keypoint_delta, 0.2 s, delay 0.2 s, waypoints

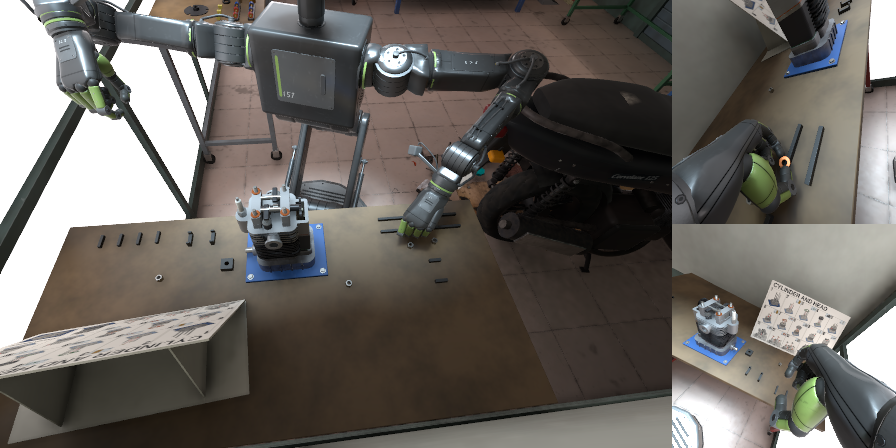R -400 403 527, 25 97 3, 12 0 -99, 15, tips 17 26 107, 17 68 108, 7 43 74, -10 40 66, -21 39 59. L 213 691 444, -5 100 1, 63 2 78, 5, tips 18 -32 106, 18 -60 107, 6 -43 68, -10 -41 60, -21 -40 54. Base. Camera 1498, 3 83 55, 100 -3 0

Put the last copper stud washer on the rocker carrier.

R500499501499501505501501496t500500500i500500500m500500499r500500500l499500500 L501496501495499495501499502t499500499i500501499m500500500r500500500l501501501 B500500500
